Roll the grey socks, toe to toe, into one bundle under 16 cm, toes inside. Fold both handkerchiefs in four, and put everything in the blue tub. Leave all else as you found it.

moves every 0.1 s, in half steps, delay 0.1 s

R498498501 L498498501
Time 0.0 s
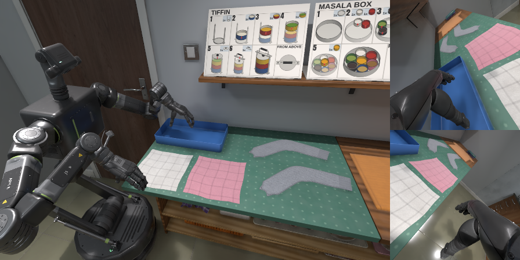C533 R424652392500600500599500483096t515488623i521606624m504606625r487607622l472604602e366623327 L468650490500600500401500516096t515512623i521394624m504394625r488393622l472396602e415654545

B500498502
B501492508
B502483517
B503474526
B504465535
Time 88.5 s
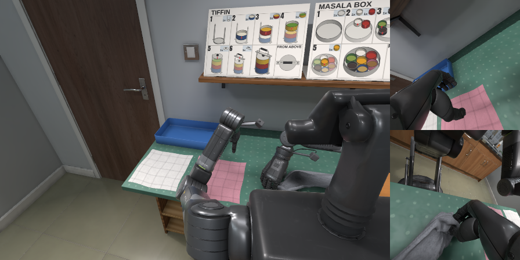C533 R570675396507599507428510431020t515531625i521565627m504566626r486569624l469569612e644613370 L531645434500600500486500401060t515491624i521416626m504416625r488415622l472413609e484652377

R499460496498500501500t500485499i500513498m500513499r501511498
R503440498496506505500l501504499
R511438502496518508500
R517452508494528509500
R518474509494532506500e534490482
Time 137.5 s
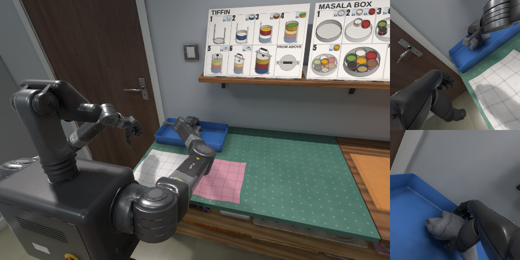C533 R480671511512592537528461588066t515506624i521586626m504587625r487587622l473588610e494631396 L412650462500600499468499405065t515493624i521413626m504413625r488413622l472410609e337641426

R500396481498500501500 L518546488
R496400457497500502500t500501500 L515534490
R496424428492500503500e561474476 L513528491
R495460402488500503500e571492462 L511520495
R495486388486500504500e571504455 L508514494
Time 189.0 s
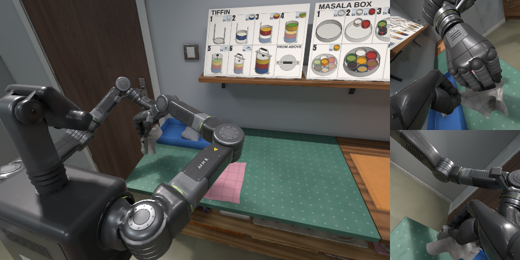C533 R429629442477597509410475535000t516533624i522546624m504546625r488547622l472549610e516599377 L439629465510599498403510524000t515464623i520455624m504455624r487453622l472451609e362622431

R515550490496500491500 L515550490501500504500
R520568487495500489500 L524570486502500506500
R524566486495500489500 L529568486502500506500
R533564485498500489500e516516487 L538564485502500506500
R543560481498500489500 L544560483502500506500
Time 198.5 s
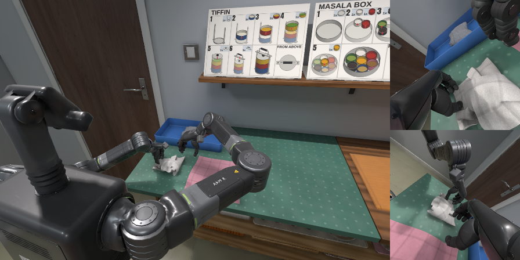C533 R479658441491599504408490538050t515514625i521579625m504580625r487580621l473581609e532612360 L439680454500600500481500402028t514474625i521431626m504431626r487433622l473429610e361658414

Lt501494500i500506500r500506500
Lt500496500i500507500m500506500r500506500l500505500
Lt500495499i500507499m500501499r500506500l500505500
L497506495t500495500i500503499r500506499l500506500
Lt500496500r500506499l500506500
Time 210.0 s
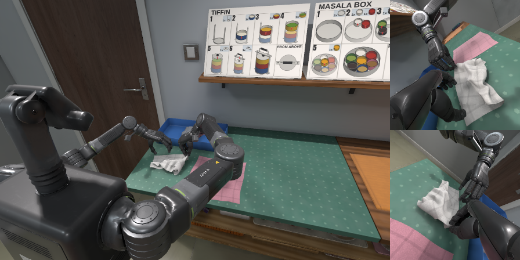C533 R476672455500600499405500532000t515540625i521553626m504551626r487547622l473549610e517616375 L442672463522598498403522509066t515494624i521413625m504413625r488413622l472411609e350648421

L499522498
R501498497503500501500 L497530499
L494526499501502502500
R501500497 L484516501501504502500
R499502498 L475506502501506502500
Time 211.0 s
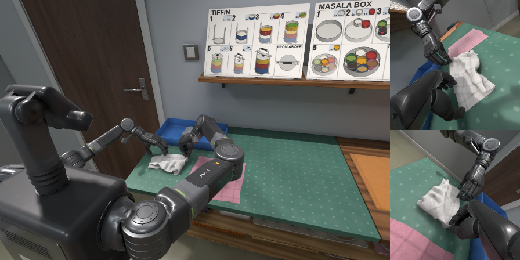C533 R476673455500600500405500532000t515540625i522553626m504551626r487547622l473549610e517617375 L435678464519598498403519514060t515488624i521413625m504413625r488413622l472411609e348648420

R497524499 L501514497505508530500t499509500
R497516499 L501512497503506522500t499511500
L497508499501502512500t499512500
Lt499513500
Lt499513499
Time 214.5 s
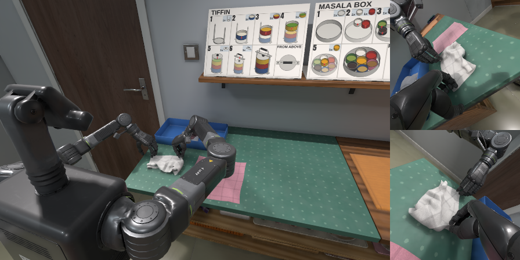C533 R467675457500600499405500531000t514540625i522553626m504551626r487547622l473549610e511618379 L420679467498600501404498529045t515482624i521424625m504419626r488424622l472422609e345641423

R465494509 L457514512491500475500m500509499
R471496507 L459514510490500466500m500508499
R473498506 L461516509487498463500
R477498505 L465516509487498463500m500508499
R479498504e484494513 L468516507488500464500
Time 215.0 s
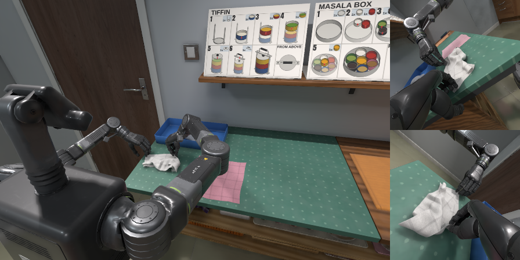C533 R459674460500600500405500531000t514540625i522553626m504551626r487547622l473549610e507617382 L412681469521598494407522529043t515482624i521425625m504423626r488424622l472422609e338646419

R485498503 L476512504492500474500
R493498500
Lm500508498
L499504498
hold
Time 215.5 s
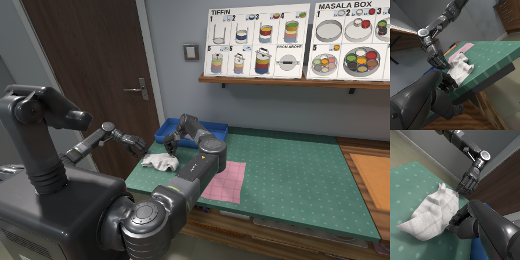C533 R456674461500600500405500531000t514540625i522553626m504551626r487547622l473549610e505617384 L408683470539591488413541527042t515482624i521425625m504424626r488424622l472422609e337650417

hold
hold
hold
R502498499 Lm501508498
hold
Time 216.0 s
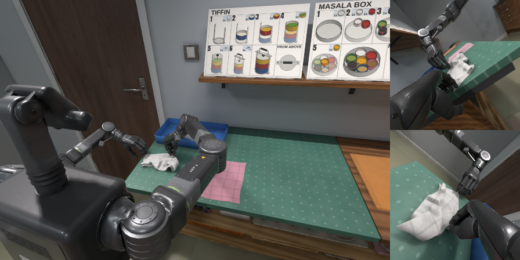C533 R456674461500600500405500531000t514540625i522553626m504551626r487547622l473549610e505617384 L408683470539591488413541527042t515482624i521425625m504424626r488424622l472422609e337649417

hold
R501498497 Lm500508498
hold
L498502497
L499494498
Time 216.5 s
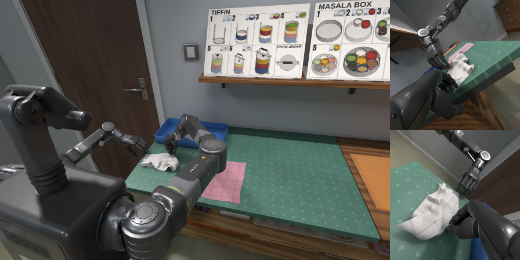C533 R456674461500600500405500531000t514540625i522553626m504551626r487547622l473549610e505617384 L408683470539591488413541527042t515482624i521425625m504425625r488424622l472422609e337649417

L501488497
R501498497 L508486494
L516488492m500497501
L522494490m500494501
L523496492m500494501
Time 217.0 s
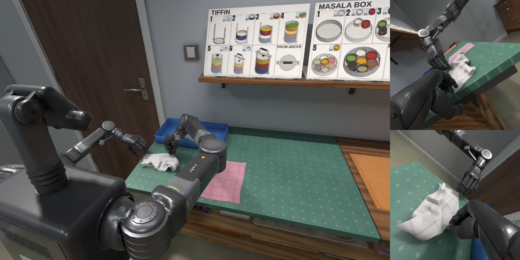C533 R456674461500600500405500531000t514540625i522553626m504551626r487547622l473549610e505617384 L410681470538592488412540527039t515482624i521425625m504430624r488424622l472422609e337649417

L523500492m500496501
L517504493
L510512493
L501514497
L491510501
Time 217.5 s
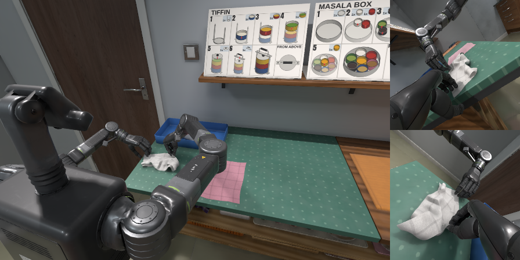C533 R456674461500600500405500531000t514540625i522553626m504551626r487547622l473549610e505617384 L414683469538592488412540527042t515482624i521425625m504425625r488424622l472422609e339650417

L482504502
L479504504498498501500
L476502507m500505499
L473502506m500506499
L474502505m500508499
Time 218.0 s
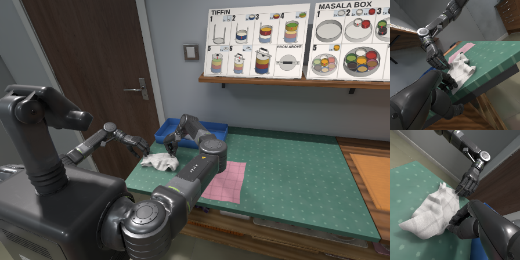C533 R456674460500600500405500531000t514540625i522553626m504551626r487547622l473549610e505617384 L411683470539591488413541526045t515482624i521423625m504419626r488424622l472422609e338650416

Lm500508499
L491502501i500502500m500509498
Lm500510498
Lm500511498
Li499502500
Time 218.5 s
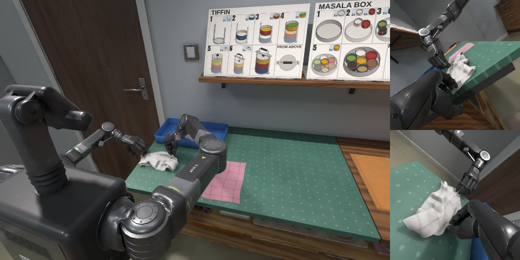C533 R456674460500600500405500531000t514540625i522553626m504551626r487547622l473549610e505617384 L408683470539591488413541526044t515482624i521424625m504421626r488424622l472422609e337650416

Lm501511498
hold
Li500501500m501511498
Li500502500m500509498r500501500
L498502497t500495500i501505500m500503499r500506500l500504500
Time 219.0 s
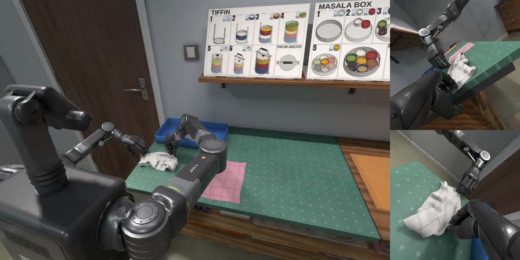C533 R456674461500600500405500531000t514540625i522553626m504551626r487547622l473549610e505617384 L408683471539591488413541526042t515482624i520426625m504423626r488424622l472422609e337650416

L499502498m500501500
L502502499i500506500r500506500l500504500
L503500498t500496500i500501500r500506500l500504500e501492504
L505500497t500496500r500506500l500505500
L505500497t500496500r500506500l500505500
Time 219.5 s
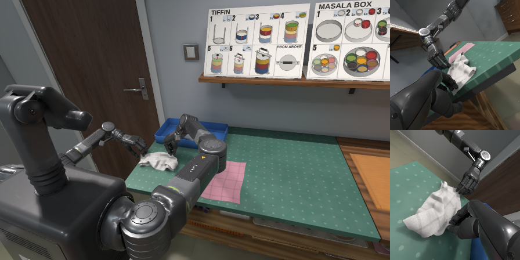C533 R456674461500600500405500531000t514540625i522553626m504551626r487547622l473549610e505617384 L408683470539591488412541526035t515476624i521427626m504424626r488433622l472428609e337649417

L508498497t500496500r500506500l500505500
L508498497t500496500m500499500r500506500l500506500
L509498496t500496500r500506500l500506500
L508496497t500496500r500506499l500506500
L508496497t500496500r500506499l500506500
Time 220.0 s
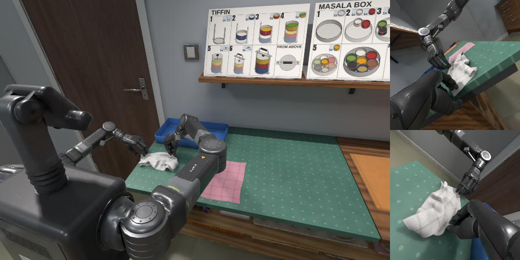C533 R456674461500600500405500531000t514540625i522553626m504551626r487547622l473549610e505617384 L409682470539591488412540525029t515470624i521428626m504423626r488443622l472437609e337649417

L508494497t500496500r500506500l500506500
L508494497t499496500l501506500
Lt499496500r500505500l501506500
L505494497t500496500r500504500l500506500
L505490497t500496500l500506500
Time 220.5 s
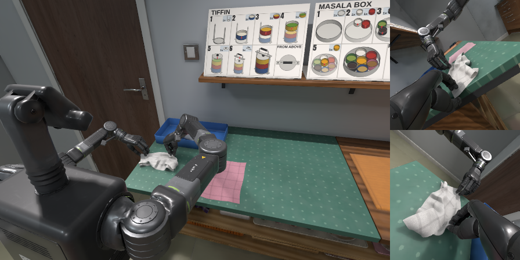C533 R456674461500600500405500531000t514540625i522553626m504551626r487547622l473549610e505617384 L411682470538592488412540526024t515464624i521427626m504423626r488451622l473447610e338649417

L506490498t500496500
L503490498t500496500
Lt500496500
Lt500495500
Lt500495500
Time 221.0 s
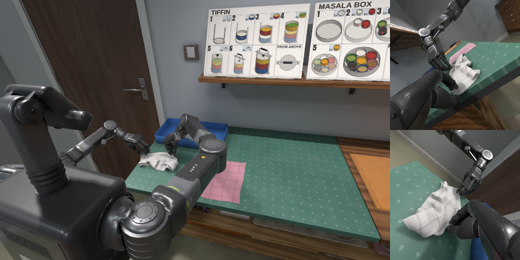C533 R456674461500600500405500531000t514540625i522553626m504551626r487547622l473549610e505617384 L412681470538592488412540526018t515458625i521427626m504423626r488453622l472452610e338649417

Lt500496500
Lt500499499i500503500m500501500r499488501l499492500
Lt501492497i500508499m500505499r500481500l500480500
Lt500499500i500506500m500505500r500503499l499497500
Li500506500m500505500r500507499l501507499
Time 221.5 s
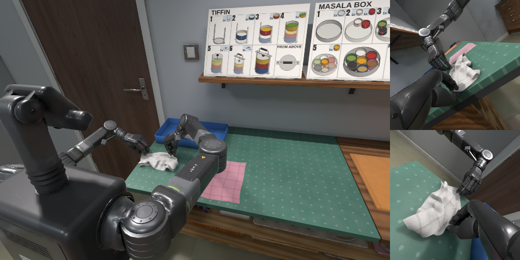C533 R456674461500600500405500531000t514540625i522553626m504551626r487547622l473549610e505617384 L412681470538592488412540526006t516451623i521433625m504426625r487440622l472439610e338649417

Li500504500m500504500r501507499l501508499
L502496496i500506500m500505500r501505500l501506499
Li500505500m500505500r500504500
L502498496i500505500m500505500
Li500506500m500505500
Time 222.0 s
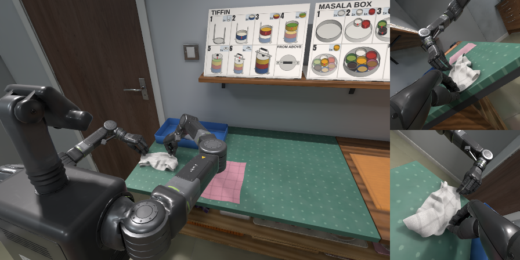C533 R456674461500600500405500531000t514540625i522553626m504551626r487547622l473549610e505617384 L412680470538592488412540526002t515454625i521439626m504434625r487452622l472450609e338649417

Li500507500m500505500
Li500508499m500505500
Li500509498m500505500
Li500506499m500505500
Li499504499m500506500
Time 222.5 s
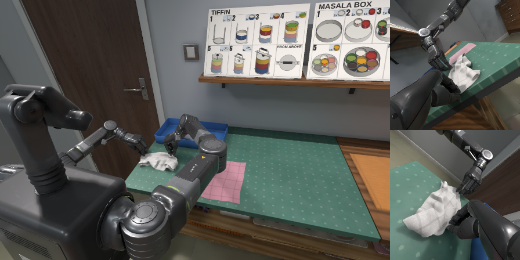C533 R456674461500600500405500531000t514540625i522553626m504551626r487547622l473549610e505617384 L412681470539591488412540526000t515457626i522444627m504440626r487453622l472451609e338649417

Lm500506500
Lm500507499
Lt501490497i500507498m500504498
Rt503523491i498486495m500493497 Lt502482494i499512496m500506496
Rt503525489i498485494m500493496 L500498500t503474490i499516494m500508495
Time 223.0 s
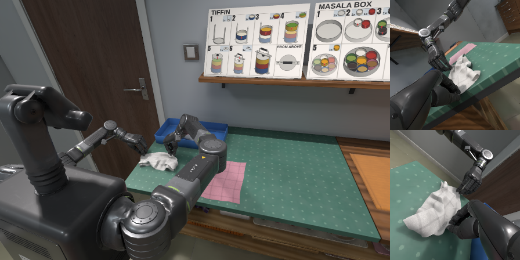C533 R456674461500600500405500531000t514540625i522553626m504551626r487547622l473549610e505617384 L412680470539591488412541526000t514457626i521445627m504443627r487453622l472451609e338649417

R502494496t503526489 L502492499501500502500t503472488i498517493
R514484493503500501500i499484493m501493496 L505474497503500505500t503476490i498516494
R527474490507500500500 L509458496508500509500t503476490m501505498
R538472485512498499500 L520448494517498511500t504475489i499518493
R539476483517496501500 L532450491522496512500t504474489
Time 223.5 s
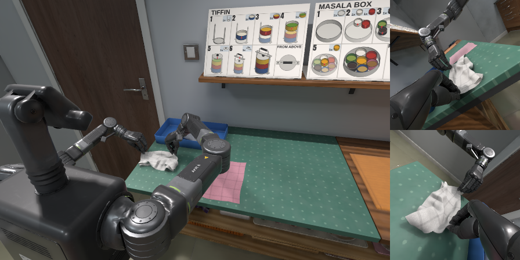C533 R458672460500600502405499531000t514540625i521553626m504551626r487547622l473549610e508616382 L412677470536593490411537526000t514454625i521444627m503446624r487453622l472451609e337647418

R539480483520496501500 L536456493525494512500
R533482485517498501500 L533464495521494510500
R522488490512498499500 L519478497513496506500
hold
L499496498
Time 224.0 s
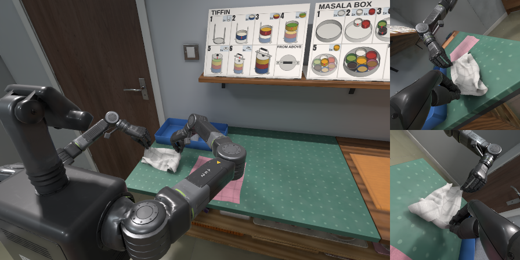C533 R466668457500599515404495529000t514541625i521553626m504551626r487547622l473549610e518615374 L419668470528596507407525528000t515454625i522444627m504446625r487453622l472451609e336644419

hold
hold
hold
hold
hold
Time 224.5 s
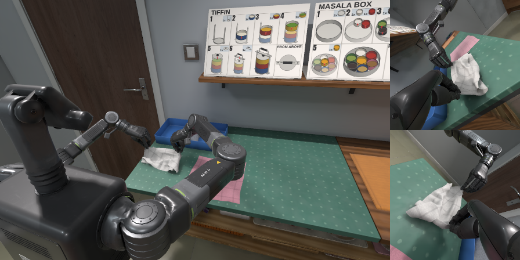C533 R466668458500599516404495528000t514541625i521553626m504551626r487547622l473549610e518615374 L419668470528596507407525528000t515454625i522444627m504446625r487453622l472451609e336644419

R503476493510502501500 L505476497512498507500
R506452487522502500500e535478470 L511452495525496512500
R509432484529502500500e544470461 L514430493533496514500
R509428484528502498500 L514426493533496510500
R509426489527502497500 L514424496528496503500
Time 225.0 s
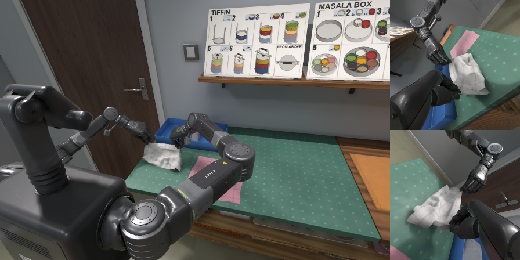C533 R467659456500596529405491529000t514541625i521553626m504551626r487547622l473549610e524612369 L421659470521595523405513529000t515454625i522444627m504446625r487453622l472451609e335641421

R511424495526502495500 L512422497527496497500
R511424498523502495500 L511424498523498495500e494472509
R510424501522504493500 L510424501523498495500
R509424503520502494500 L508424504520498494500
R508426504518502495500e507466488 L508426504518498495500
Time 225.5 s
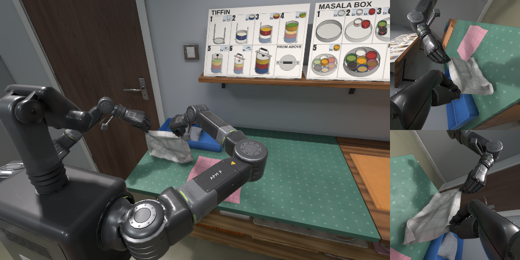C533 R470640457505588548405490529000t514541625i521553626m504551626r487547622l473549610e530604363 L424640470522588543405510529000t515454625i522444627m504446625r487453622l472451609e333634423

R508426509517502493500 L507424507517498493500
R508424509517502493500 L508424509517498493500
R507428510516502494500 L507428510516498494500
R506432508514502496500 L506432508515498497500
R504442507512502497500 L506442508512498497500
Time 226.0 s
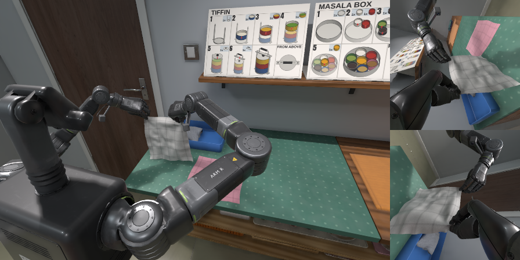C533 R472622460510580559405490529000t514541625i521553626m504551626r487547622l473549610e531597361 L426622473525580555405510529000t515453625i522444627m504446625r487453622l472451609e335628426

R505454504511500498500 L503454505511498498500
R504474502506500498500 L501474502506500498500
R502488499 L502488499
hold
hold
